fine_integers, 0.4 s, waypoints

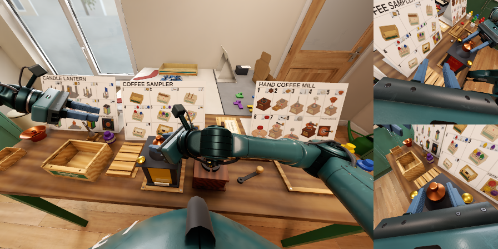R 375 112 194, 43 73 -53, 86 -50 1, 50. L 425 332 259, 39 -74 -55, -88 -47 0, 36. Base. Camera 114 6 499, 76 5 -65, 7 -100 0
37512,11179,19420,-20720,-11930,-11584,5046,42462,33166,25875,20585,-12436,11124,3551,0,0,0

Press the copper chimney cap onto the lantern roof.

37462,11001,21307,-20759,-11893,-11469,5771,42458,33163,25844,20584,-12436,11123,3551,-2,-7,0
